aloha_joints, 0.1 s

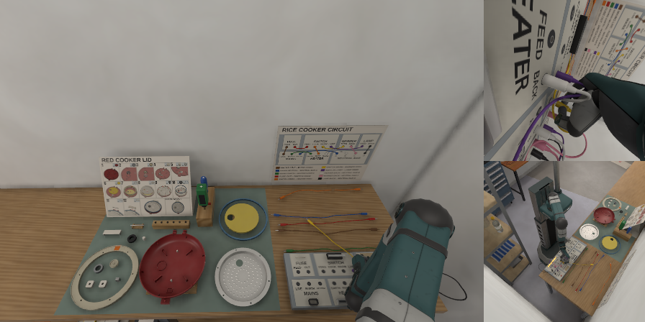R joints 33 75 121 -84 -73, 452 -289 55, 25 -85 -46, 96 29 0, 0, tips 18 35 107, 19 55 109, 7 45 63. Torso joints 780. Base. Camera 23 181 940, 74 8 -66, 10 -99 0
[0.577, 1.307, 2.107, -1.468, -1.270, 0.00, 0.018, 0.035, 0.107, 0.019, 0.055, 0.109, 0.007, 0.045, 0.063, 0.780, 0.000, 0.000, 0.000]

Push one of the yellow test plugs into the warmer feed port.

[0.578, 1.313, 2.111, -1.481, -1.272, 0.00, 0.020, 0.057, 0.093, 0.023, 0.034, 0.093, 0.007, 0.045, 0.063, 0.780, 0.000, 0.000, 0.000]
